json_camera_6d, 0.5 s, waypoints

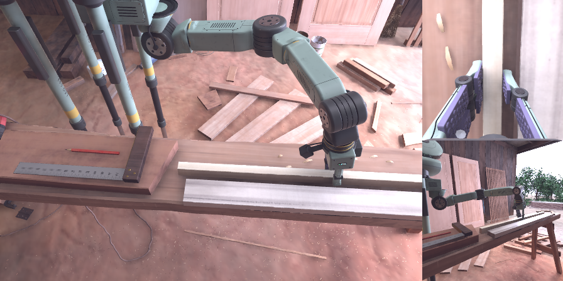R 331 91 707, 30 60 74, -6 79 -61, 24. Camera 646, 0 -62 -79
{"arm": {"position": [0.331, 0.091, 0.707], "rotation": [0.953, -0.134, -0.272, -0.064, 0.789, -0.611], "gripper": 0.024}}

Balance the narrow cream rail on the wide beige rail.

{"arm": {"position": [0.331, 0.067, 0.675], "rotation": [0.951, -0.138, -0.275, -0.064, 0.787, -0.614], "gripper": 0.012}}
